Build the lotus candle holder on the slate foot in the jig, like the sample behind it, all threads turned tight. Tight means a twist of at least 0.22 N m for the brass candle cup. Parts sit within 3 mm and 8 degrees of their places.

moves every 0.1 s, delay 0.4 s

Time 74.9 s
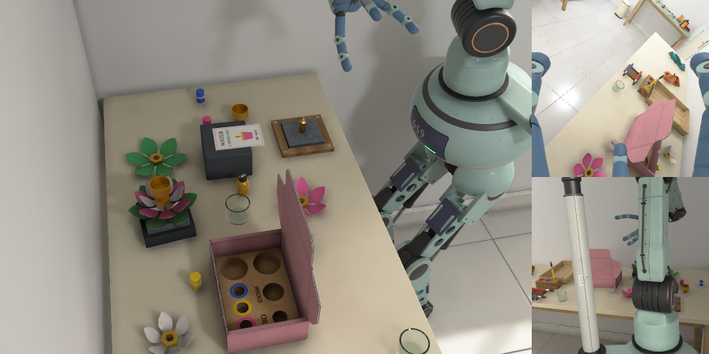C546 R554654489544534417413492451142t500418647i571541647m429541647e603594543

hold
R502498500
hold
hold
B502503498
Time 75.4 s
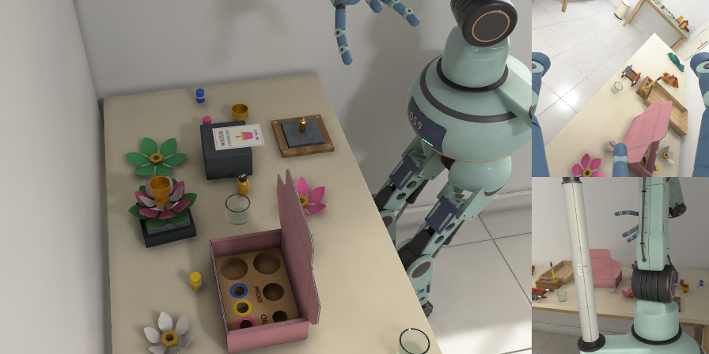C546 R554651489544534417413492451142t500418647i571541647m429541647e601586543

B505508495
B509513492
B512517490
B515521487
B517525485
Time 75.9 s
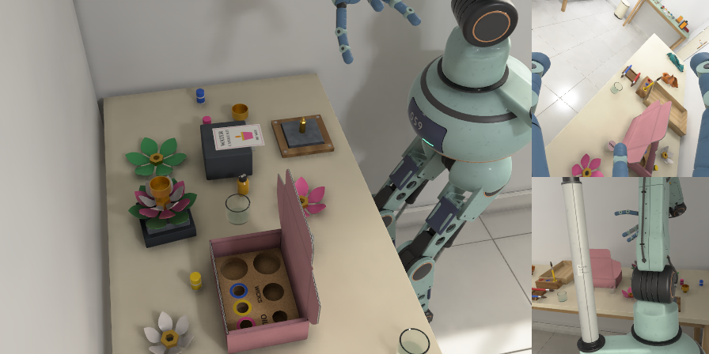C546 R554651489544534417413492451142t500418647i571541647m429541647e602586543

B520529482
B522532480
B523534479
B524535479
B525535478
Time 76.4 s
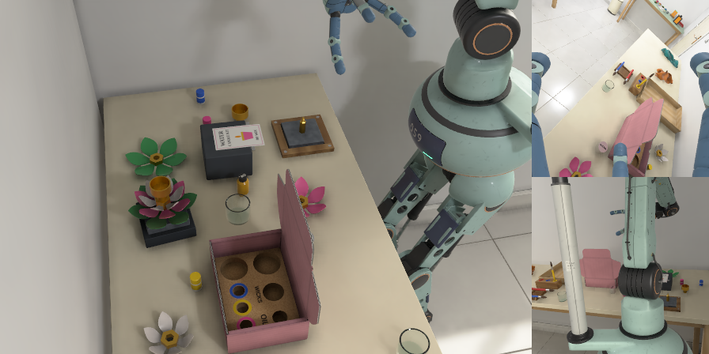C546 R549651478540534415411492455142t500418647i571541647m429541647e600586531

B525536477
R499500500 B525536478
B524534479
B523532480
B521530481
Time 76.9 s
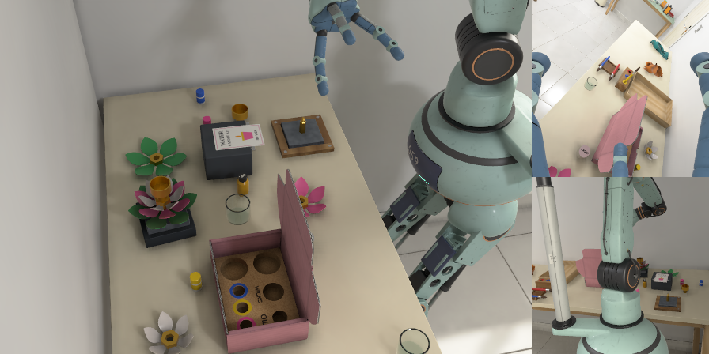C546 R540651461533534412408492463142t500418647i571541647m429541647e595586511

B518527483
B515523486
B513519488
B510515491
B507510494
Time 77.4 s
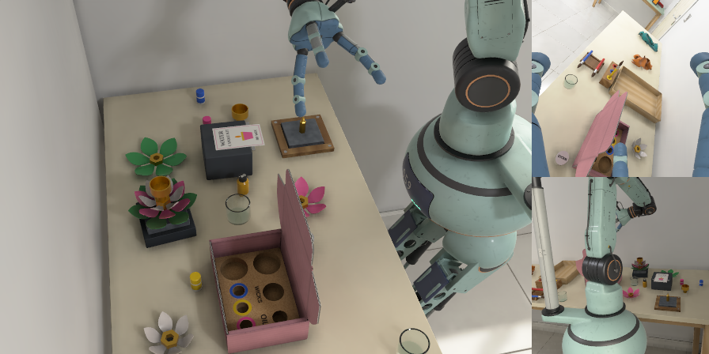C546 R529651444525534410405492470142t500418647i571541647m429541647e587586488

B504505497
hold
hold
hold
hold
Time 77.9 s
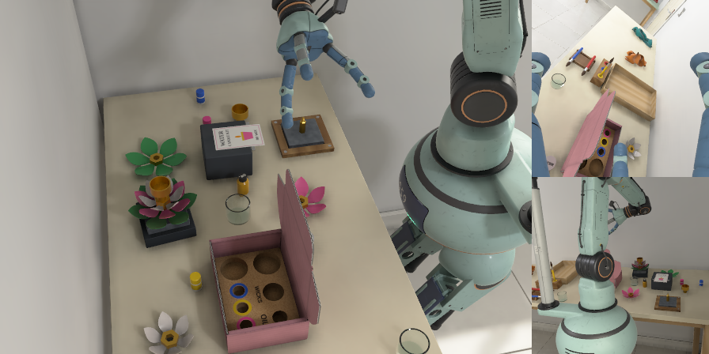C546 R524651439523534409404492473142t500418647i571541647m429541647e584586481

R499501500t500501500i499500500m501500500
R494505505t500512500i490494500m510494500
R487511512501500500500
R477518519503499501500t500510499i491495499m509495499
R471524524506499502500t500507499i491495499m509495499
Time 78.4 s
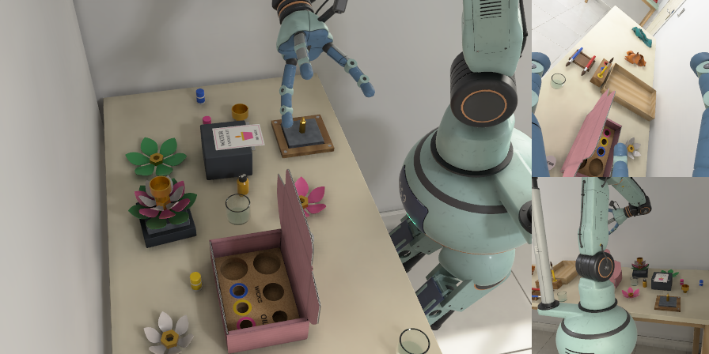C546 R524651439523534409404492473142t500418647i571541647m429541647e584586480

R467526526510499503500t500506500i490495500m510495500
R467527527513499504500t500506500i496497500m504497500
R467527527514498505500t500506500i496497500m504497500
R467527527514498505500t500501500i498499500m502499500
R466527528515498505500t500502501i489494500m511494500
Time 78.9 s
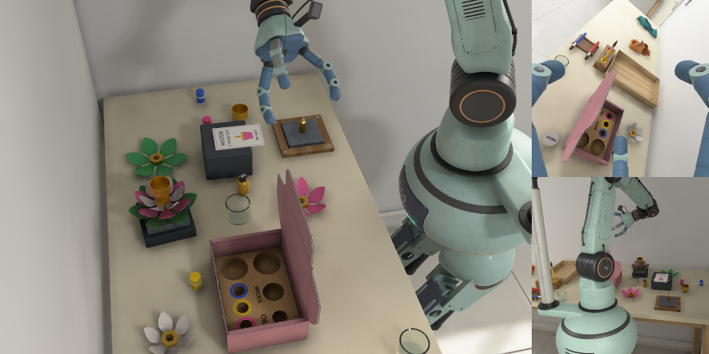C546 R513660448523541412404492472115t500433646i556533646m444533646e573590484

R466527528515498506500t500501500i498499500m502499500
R466527527515499506500t500503500i496498500m504498500
R466527527515499505500t500503500i504502500m496502500
R467527527515498505500t500502500
R467528527515498506500
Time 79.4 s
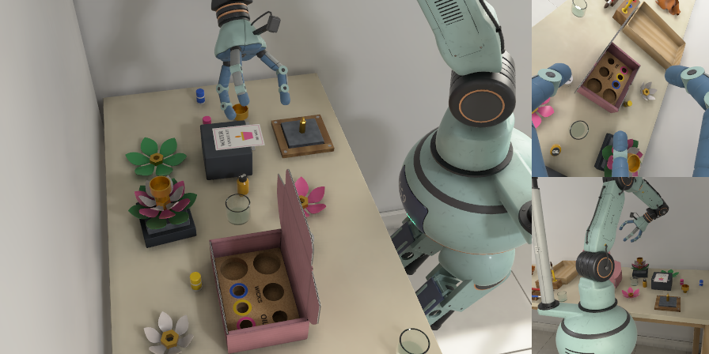C546 R495675464522564426407492465098t500439647i547527647m453527647e558597488

R466528527515498506500
R466527526515498505500
R466527526515499505500
R467528526515499506500
R468529525515498506500
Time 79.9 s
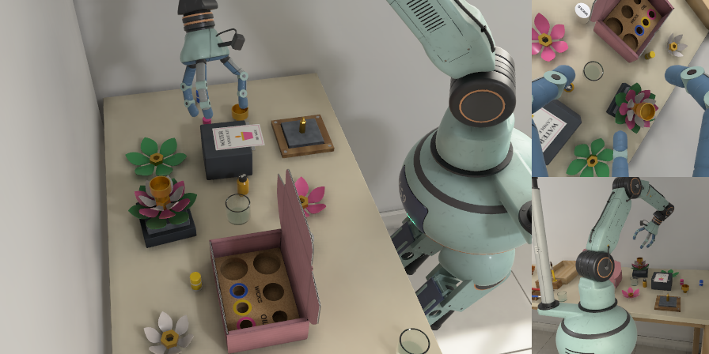C546 R476691479517583447409493460100t500442647i550529647m450529647e545607492

R468531525515498506500
R469533525515498506500
R470534524515498505500
R471535522514498505500
R473538520513498505500
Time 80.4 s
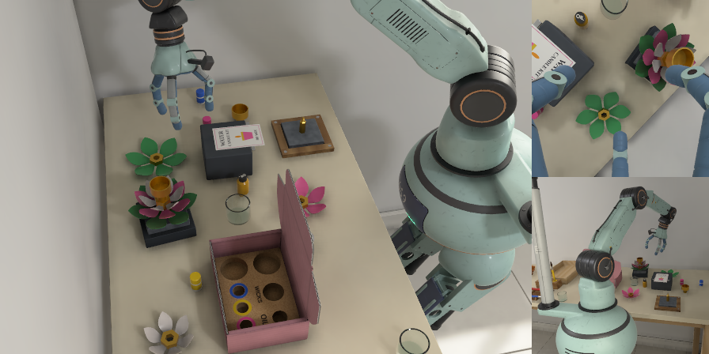C546 R457707494510595472411496455100t500442647i550529647m450529647e533620493

R477540518510499504500
R481541514506500503500
R488534509
R494525504
R499513501
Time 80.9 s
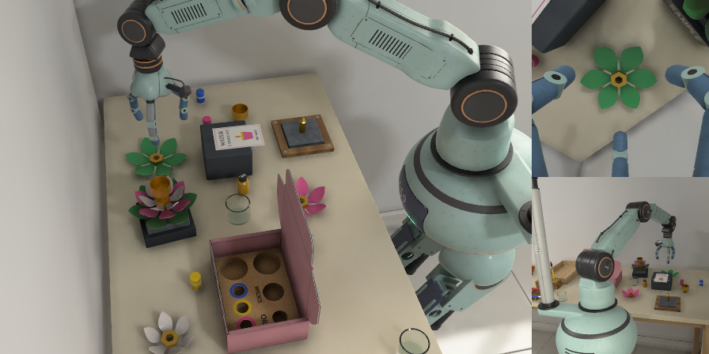C546 R442727507502600496413500451100t500442647i550529647m450529647e523637494

hold
hold
hold
R500509499501499500500
R500519498
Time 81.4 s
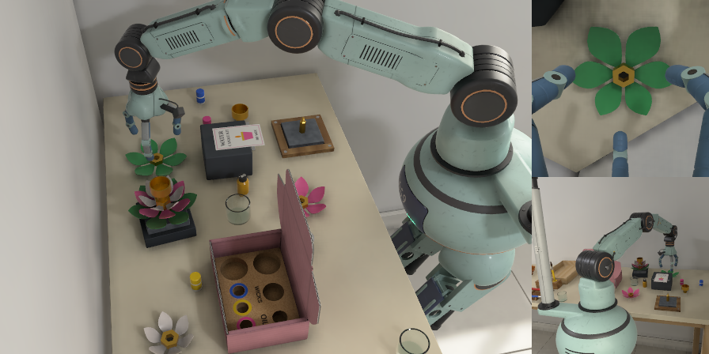C546 R437741511500600500413500451100t500442647i550529647m450529647e518650495

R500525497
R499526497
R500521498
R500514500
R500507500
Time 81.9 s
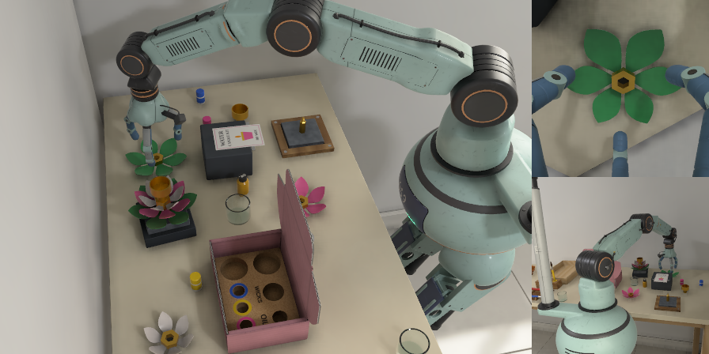C546 R437746510500600500413500451100t500442647i550529647m450529647e517652495

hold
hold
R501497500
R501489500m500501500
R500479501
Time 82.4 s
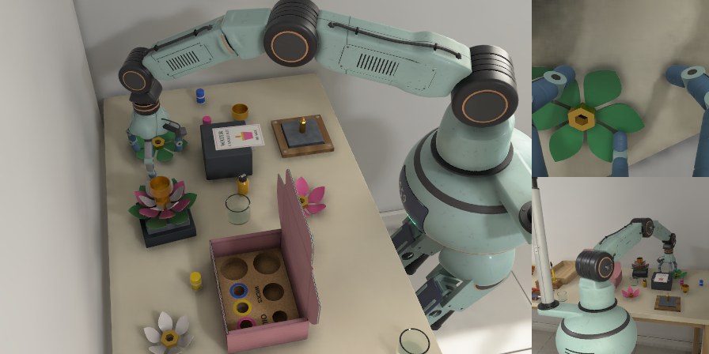C546 R437754510500600501413500451100t500442647i550529647m450528647e516658495

R500475501
R500478500
R500484500
R500491500
R500497500
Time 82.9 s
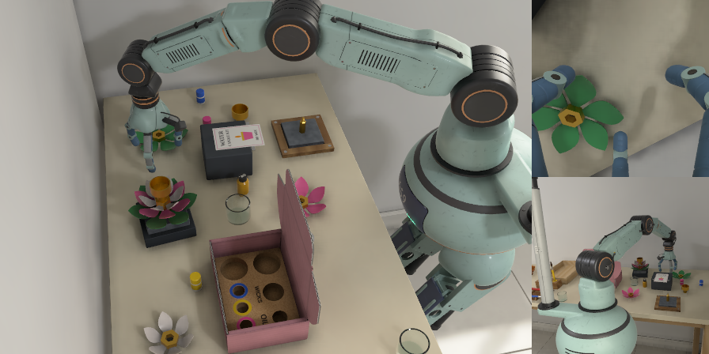C546 R437748510500600501413500451100t500442647i550529647m450529647e516654495

hold
hold
R499503510500498500500
R499506522500496500500
R498508534499494500500
R498509542499492500500
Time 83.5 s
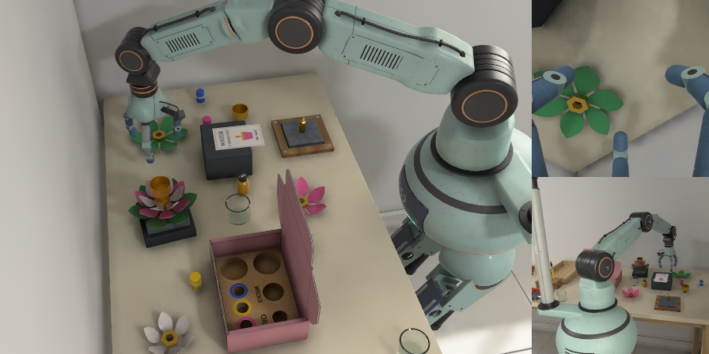C546 R437742510500600500413500451100t500442647i550529647m450529647e518650495

R498509537500492500500
R499507526500495500500
R499503514
hold
R500500500
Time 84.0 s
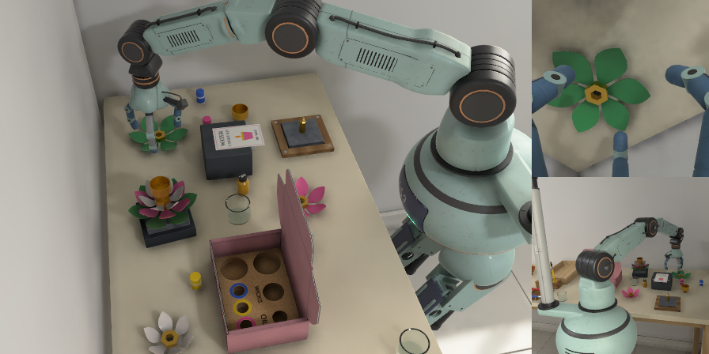C546 R436745523500600500418500443100t500442647i550529647m450529647e517659502

hold
R500502500
R500509500
R500517501
R500518501
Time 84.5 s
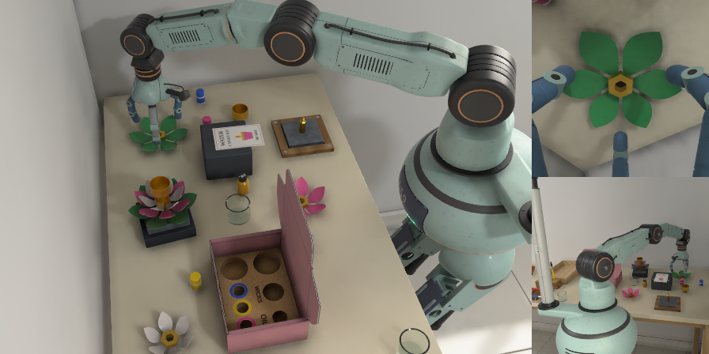C546 R436747530500600500420500439100t500442647i550529647m450529647e517665506

R500515500
R500508500
hold
hold
hold
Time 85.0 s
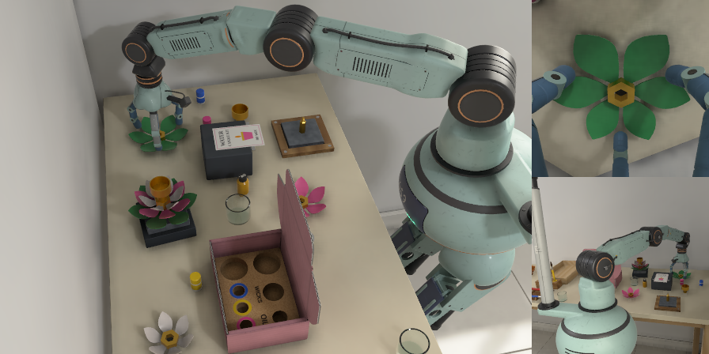C546 R436753531500600500420500439100t500442647i550529647m450529647e516670506

Rt500512500i490494500m510494500
hold
Ri490494500m510494500
Rt500506500i489494500m510494500
Rt500511500i489495500m510494500
Rt500501500i498500500m502499500
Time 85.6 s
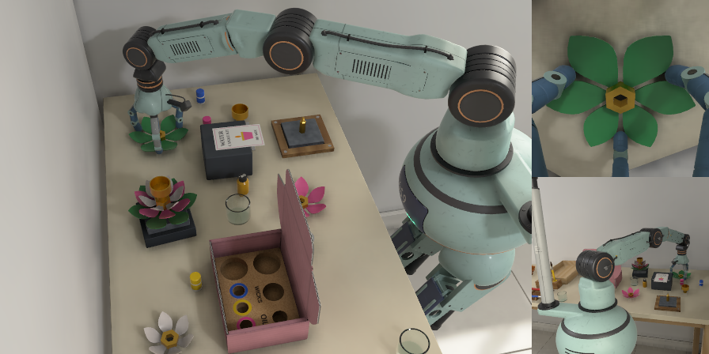C546 R436754531500600500420500439096t500444647i549528647m451528647e516670506

Rt500505499i492496499m507496499
Rt500506498i491495498m509495498
hold
hold
R500492500
R500482500
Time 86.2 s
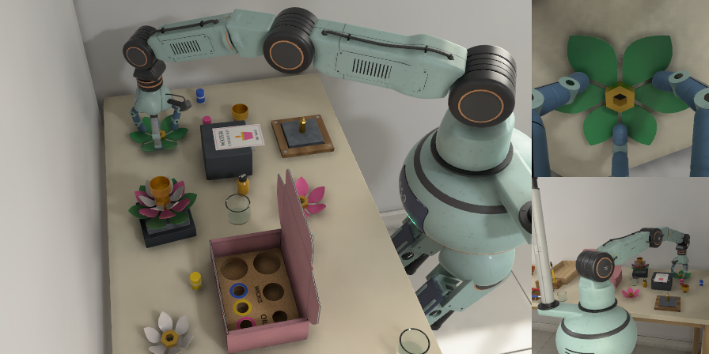C546 R436754531500600500420500439073t500456647i539522647m461522647e516670506

R502467503501498500500
R504458507500497500500
R508460516500496500500
R513470524500495500500
R520482533500494500500
R527493538500493500500
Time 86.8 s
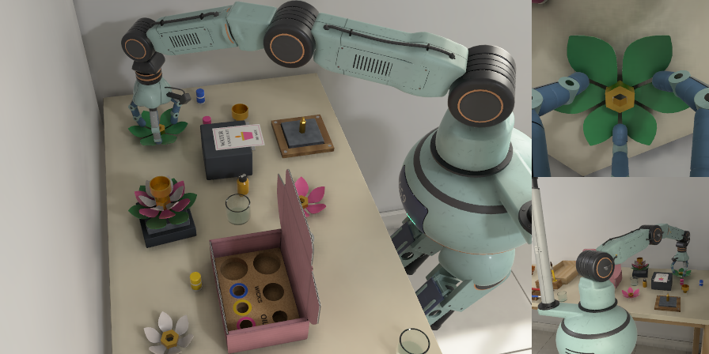C546 R436747531500600500421500439073t500456646i539522647m461522647e517664506

R536498536500492500500
R543499529500492500500
R548499521500492499500
R551499515500493499500
R552499510500493499500
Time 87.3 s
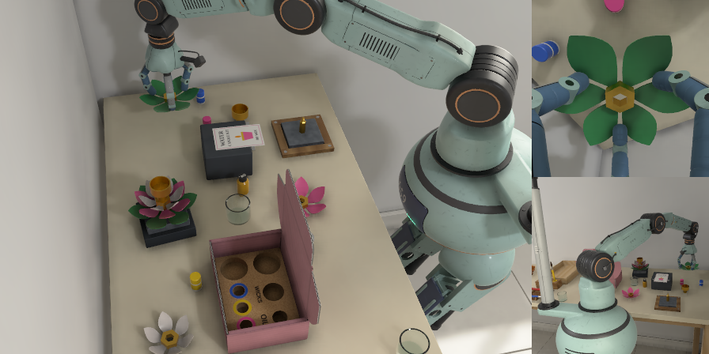C546 R445733546500600500428500431073t500456646i539522647m461522647e523649513

R553500506500492499500
R553500502500492499500
R554499500500492499500
R554499498500492500500
R553500498499493499500
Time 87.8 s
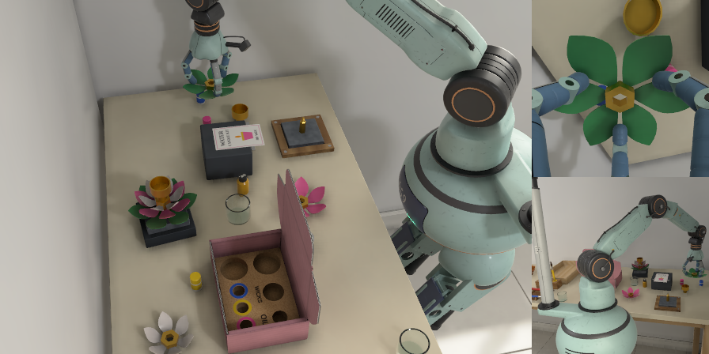C546 R471733557499600500439500421073t500456646i539522647m461522647e535628517

R552500498499494499500
R548500498500495499500
R538499498500497499500
R527499499
R513500500
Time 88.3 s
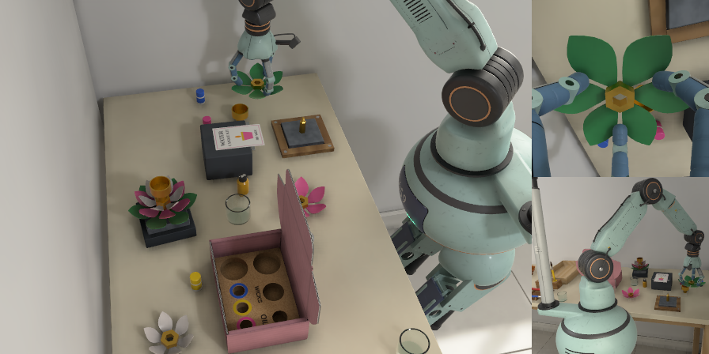C546 R503733558499600500452500412073t500456646i539522647m461522647e551610515

R504500500
R500500500
hold
R500500499
R502500493500499500500
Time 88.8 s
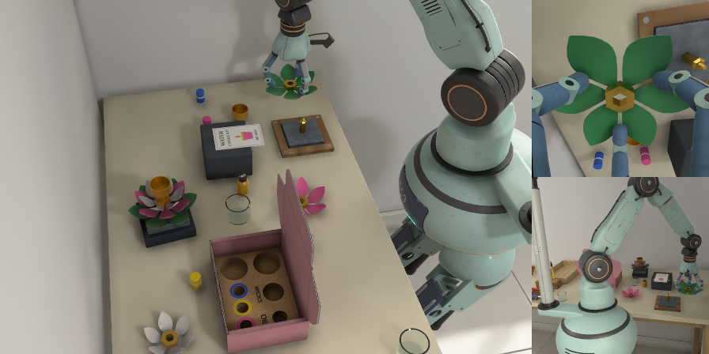C546 R518733558500600500455500410073t500456646i539522647m461522647e557605515

R505500484500497500500
R508499473500495500500
R511500464500493500500
R512502460500491500500
R511505462499491500500
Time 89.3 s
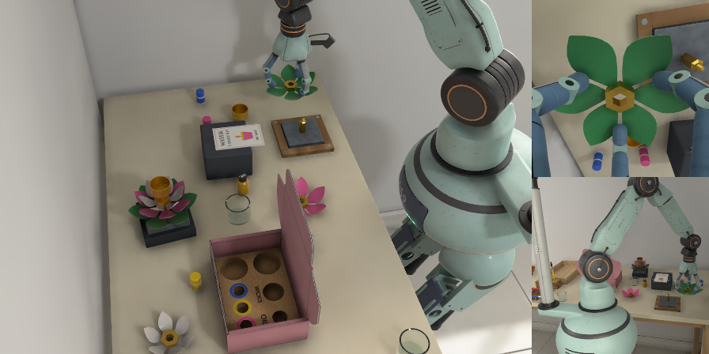C546 R519734556500600500456500410073t500456646i539522647m461522647e557604513

R508509473499494500500
R505512484
R502513493
R500511498
R500507500
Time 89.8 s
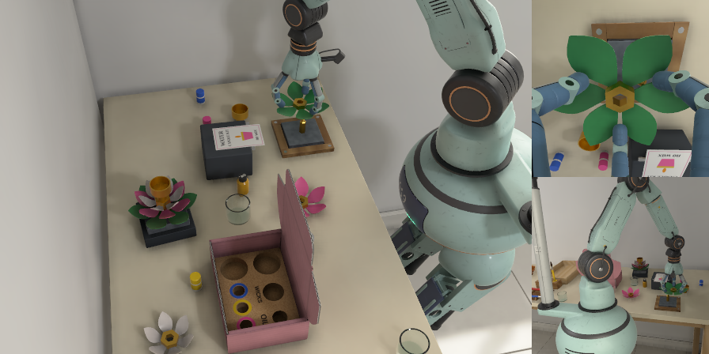C546 R524735538500600500469500405073t500456646i539522647m461522647e559600505

hold
hold
hold
R500500500
R500501499
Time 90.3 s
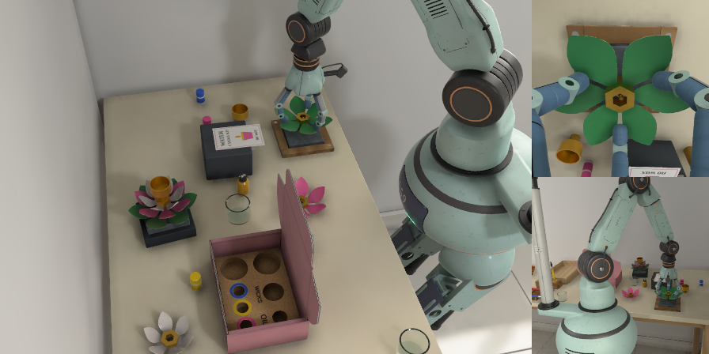C546 R526741534500600500470500404073t500456646i539522647m461522647e556602505

R500502498
R500503499
R500504500
R500505500
R500505500
R500505500
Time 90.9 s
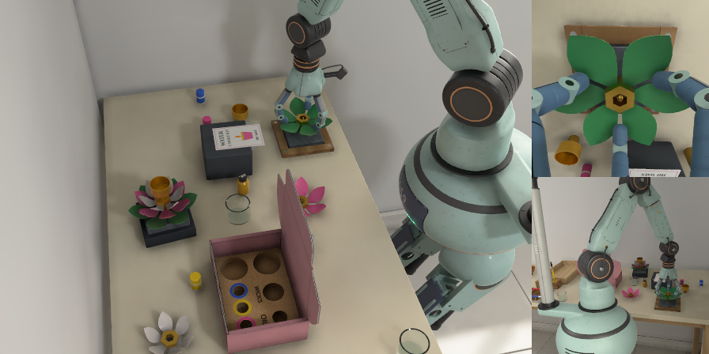C546 R526741533500600500470500405073t500456646i539522647m461522647e556602506

R499504500
R499504500
R500505500
R500505500
R500505500
